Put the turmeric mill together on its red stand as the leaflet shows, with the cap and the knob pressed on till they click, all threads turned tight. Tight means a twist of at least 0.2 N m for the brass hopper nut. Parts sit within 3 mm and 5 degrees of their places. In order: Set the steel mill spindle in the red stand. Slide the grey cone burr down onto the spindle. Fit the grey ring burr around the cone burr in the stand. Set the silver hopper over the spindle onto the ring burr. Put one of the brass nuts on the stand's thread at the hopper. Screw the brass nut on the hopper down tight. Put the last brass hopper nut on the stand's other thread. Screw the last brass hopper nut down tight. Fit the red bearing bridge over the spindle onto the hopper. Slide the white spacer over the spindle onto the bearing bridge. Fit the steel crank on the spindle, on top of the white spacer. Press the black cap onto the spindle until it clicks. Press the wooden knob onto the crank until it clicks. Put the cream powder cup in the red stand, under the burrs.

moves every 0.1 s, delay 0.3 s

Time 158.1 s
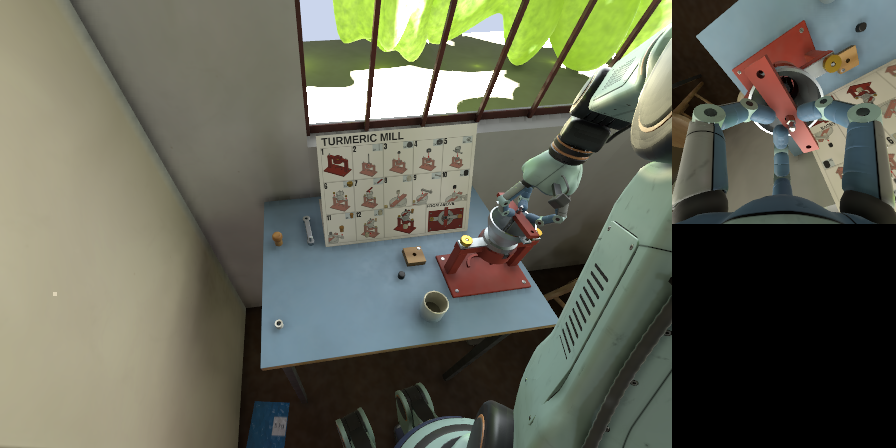C550 R598619351493600496438499579022t500481631i521512632m487504630e560519286

hold
hold
hold
R501501499
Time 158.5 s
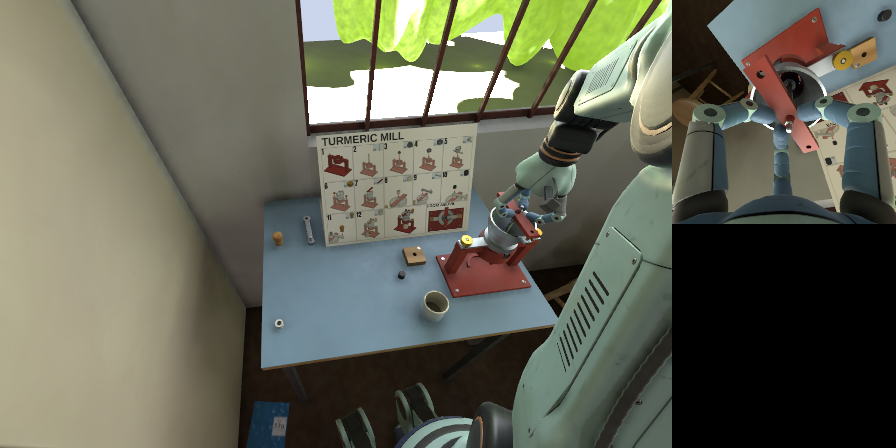C550 R599618351505600499437504578022t500481631i521512632m487504630e557518284

R502503499501500499500
R501504499
R499504499500500500500
R500504500
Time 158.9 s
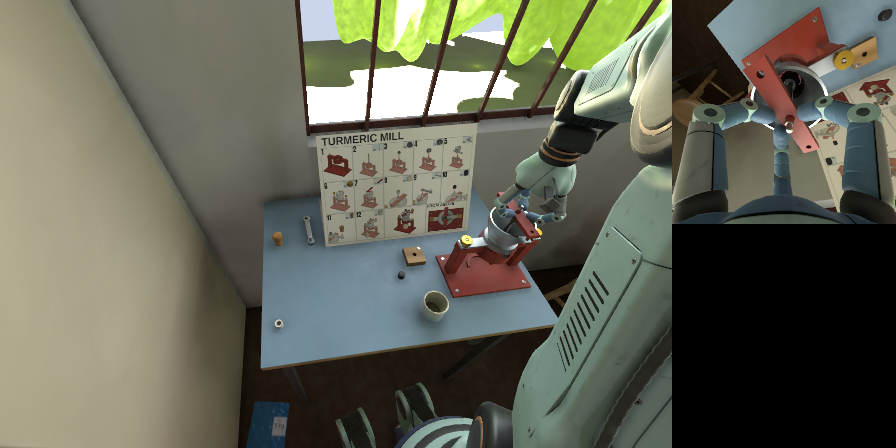C550 R599619351505600499438504578022t500481631i521512632m487504630e557518284

R500504501
R500504500
R500504500
R500503500i489494494
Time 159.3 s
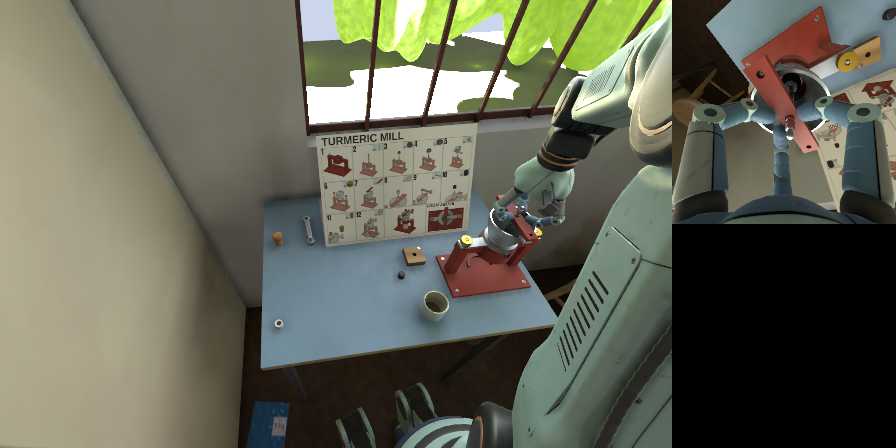C550 R599621351506600500438504578022t500481631i521512632m487504630e558518285

hold
hold
Ri492495496m506502498
Rt500501500i497498499m502501499
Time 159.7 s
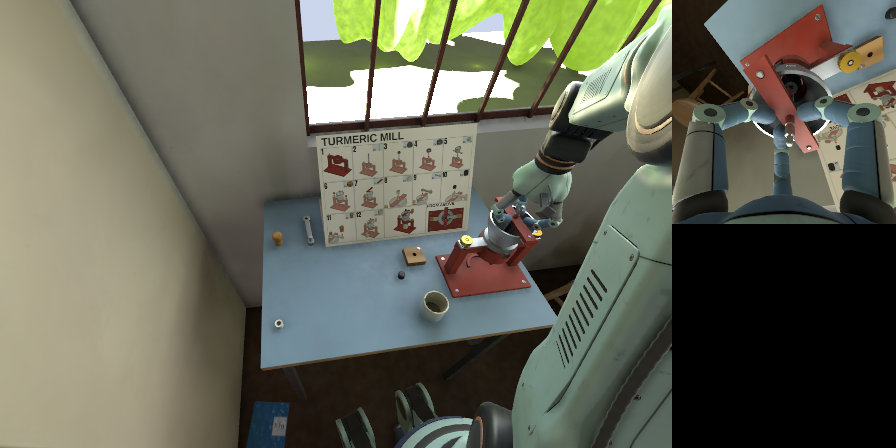C550 R599622351506600500438504578022t500481631i521512632m487504630e558518285

Rt500499500i501500500m499501500
Rt500496500i503502500m497502500
Rt500495500i503502500m496502500
hold
Ri500500499m495504501
Rt500499501i497498500m495505502
Rm496505502
